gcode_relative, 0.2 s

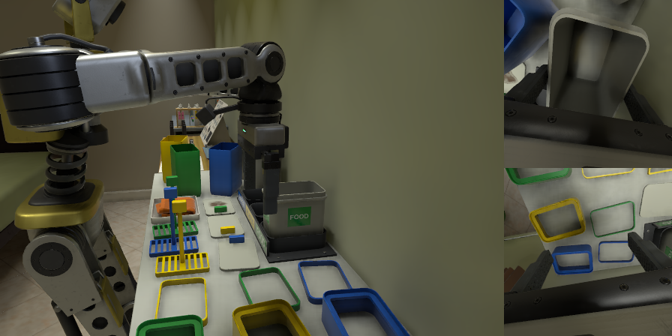R 355 -415 252, 0 0 -100, 0 100 0, 110. L 583 297 153, 0 0 -100, 100 8 0, 105. Base. Camera 194 -959 457, 25 93 -27, 96 -26 0

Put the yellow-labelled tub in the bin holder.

T2 G91 G1 X-4.6 Y-20.9 Z24.6 A0.1 B0.3 C7.8 S95.0
